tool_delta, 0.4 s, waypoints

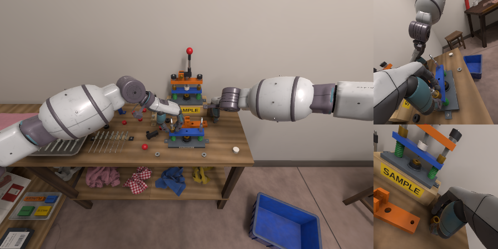R 153 596 632, 0 100 6, 0 -6 100, 25, tips 22 36 154, 34 83 154, 9 81 154. L -68 523 484, 4 100 0, -94 4 -34, 21, tips 22 -36 153, 34 -79 154, 9 -75 154. Base. Head 0 46. Camera 619, 0 72 69, 100 0 0

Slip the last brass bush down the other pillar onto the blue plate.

R499500501500500500488t500505500i500493500m500493500 L478502480500501501520t500509500i500491500m500488500 B500500500
